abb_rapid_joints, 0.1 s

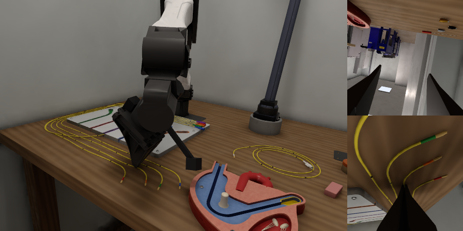R joints 28 43 71 79 122 113, 451 -154 834, 8 -55 -83, 99 15 0, 2. L joints -6 -42 154 3 77 -6, 355 299 945, 90 -12 -41, 14 99 1, 75. Camera 782 154 1089, -79 -53 -31, -57 82 5
T_ROB_R: MoveAbsJ [28.2,43.3,70.9,78.5,121.9,113.3], vmax, fine, tool0;
T_ROB_R: g_MoveTo 1.9;
T_ROB_L: MoveAbsJ [-6.1,-42.1,153.9,2.9,77.4,-6.2], vmax, fine, tool0;
T_ROB_L: g_MoveTo 75.0;

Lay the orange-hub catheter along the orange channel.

T_ROB_R: MoveAbsJ [28.1,38.9,76.0,75.1,121.8,105.6], vmax, fine, tool0;
T_ROB_R: g_MoveTo 1.7;
